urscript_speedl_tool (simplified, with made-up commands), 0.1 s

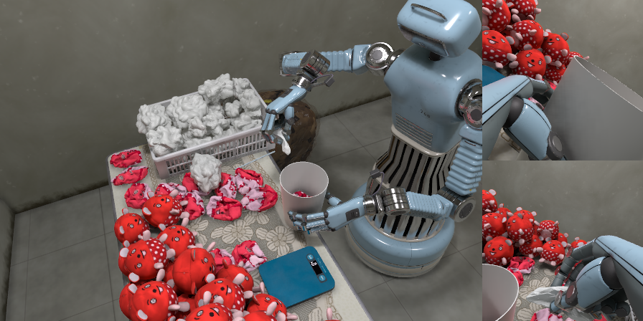R 57 771 846, 16 89 -42, -92 -2 -40, 10, tips 16 76 127, 25 102 127, 7 103 127, -9 63 66, -21 61 58. L 124 915 700, -59 31 75, 78 -1 62, 108, tips 16 -26 127, 25 -156 127, 6 -154 127, -11 -150 123, -27 -153 106. Camera 1711, -6 71 70, 100 9 0

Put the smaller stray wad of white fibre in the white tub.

right: speedl(in_tool([0.053, 0.005, -0.042, 0.07, -0.11, -0.04]), a=5)
right: rq_move(232)
right: set_thumb([0.000, 0.000, 0.000])
right: set_index([0.001, 0.003, 0.011])
right: set_middle([0.000, 0.000, 0.000])
right: set_ring([-0.004, 0.003, 0.009])
right: set_little([0.000, 0.000, 0.000])
left: speedl(in_tool([0.000, 0.000, 0.000, 0.00, 0.00, 0.00]), a=5)
left: rq_move(21)
left: set_thumb([0.000, 0.000, 0.000])
left: set_index([0.000, 0.000, 0.000])
left: set_middle([0.000, 0.000, 0.000])
left: set_ring([0.000, 0.000, 0.000])
left: set_little([0.000, 0.000, 0.000])
